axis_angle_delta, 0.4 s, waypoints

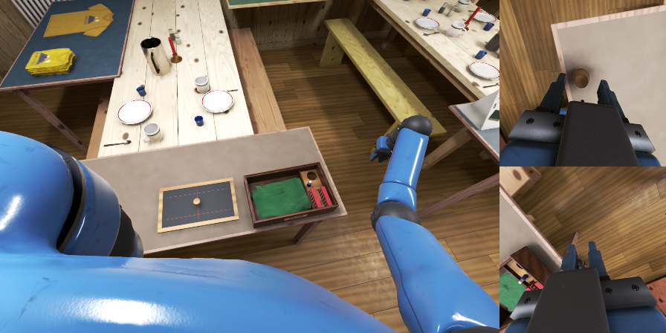R 687 -327 162, 17 1 -98, 8 -100 0, 22. L 0 728 86, -4 27 -96, 99 15 0, 56. Base. Camera 95 21 867, 49 15 -86, 29 -96 0

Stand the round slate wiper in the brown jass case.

right position: 0.0 0.0 0.0
left position: 0.1 -0.2 -4.0; rotation: 0.69 0.32 0.64 0.6
base: 0.0 0.0 0.0
